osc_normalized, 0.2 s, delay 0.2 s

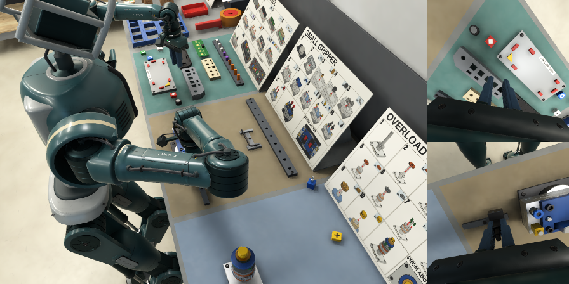R 297 -87 54, 0 0 -100, 2 100 0, 13. L 350 447 109, 0 0 -100, -53 85 0, 20. Base. Camera 200 -889 938, 14 71 -69, 96 -26 -7

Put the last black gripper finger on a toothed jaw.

[-0.001, 0.059, 0.169, 0.001, -0.004, -0.466, 0.99, 0.000, 0.000, 0.000, 0.000, 0.000, 0.000, 0.64, 0.000, 0.000, 0.000]
